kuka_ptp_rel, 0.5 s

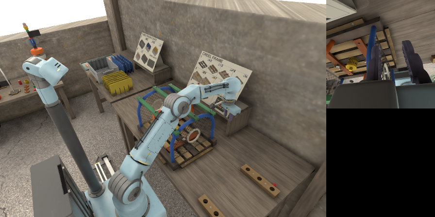R joints -14 50 -23 52 -12 97 -28, 712 59 234, -1 1 -100, -9 -100 -1, 32. Torso joints 496. Base. Camera -6 -510 950, 39 70 -60, 84 -53 -8

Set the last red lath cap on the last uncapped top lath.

PTP_REL {A1 10.69, A2 4.26, A3 2.67, A4 -0.48, A5 1.34, A6 -5.67, A7 -10.55}
